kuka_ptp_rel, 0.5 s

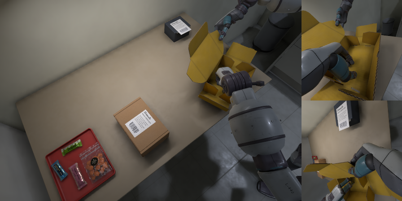R joints 78 54 -59 67 122 -61 60, 828 -333 126, -4 99 -13, 56 -8 -83, 0, tips 21 49 153, 29 65 154, 5 68 154. L joints 77 20 -64 85 68 -60 -5, 724 -125 23, -15 -9 -99, -50 87 0, 28, tips 22 -32 153, 30 -81 154, 6 -81 152. Torso joints 469. Base. Camera 846 435 776, 22 -40 -89, -91 -41 -4

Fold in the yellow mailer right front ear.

R: PTP_REL {A1 -6.56, A2 3.20, A3 4.93, A4 7.78, A5 1.47, A6 13.73, A7 -14.17}
L: SET_index({index_x 0.0, index_y 1.2, index_z 0.0})
